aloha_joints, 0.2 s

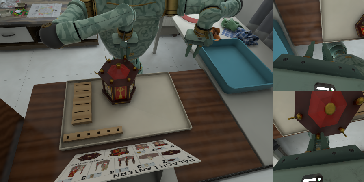R joints 108 26 -77 125 -121 124 58, 370 -68 211, 0 0 -100, -1 -100 0, 15. L joints 126 58 -92 119 151 -123 84, 438 255 248, 0 0 -100, -35 -94 -1, 27. Torso joints 216. Base. Camera 954 -164 721, -57 17 -80, 20 98 7
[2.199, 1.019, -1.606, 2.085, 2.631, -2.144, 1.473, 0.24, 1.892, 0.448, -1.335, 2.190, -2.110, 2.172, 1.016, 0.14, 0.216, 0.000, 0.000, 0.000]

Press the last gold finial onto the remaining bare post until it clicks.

[2.199, 1.019, -1.606, 2.085, 2.631, -2.144, 1.473, 0.24, 1.880, 0.448, -1.343, 2.196, -2.120, 2.163, 1.024, 0.00, 0.216, 0.000, 0.000, 0.000]
